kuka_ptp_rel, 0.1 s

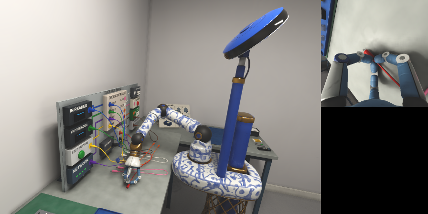R joints 30 73 72 115 111 -36 -21, 435 288 7, -4 53 -85, 4 -85 -53, 6, tips 0 -14 131, 8 4 133, -9 4 133. Torso joints 576. Base. Camera 137 1055 663, 19 -95 -24, -97 -22 8

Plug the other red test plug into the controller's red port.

PTP_REL {A1 0.12, A2 -0.29, A3 0.53, A4 0.01, A5 0.50, A6 -0.40, A7 -0.08}
GRIP(0.0)
SET_thumb({thumb_x 0.0, thumb_y 1.0, thumb_z 0.1})
SET_middle({middle_x 1.5, middle_y -0.7, middle_z -0.7})
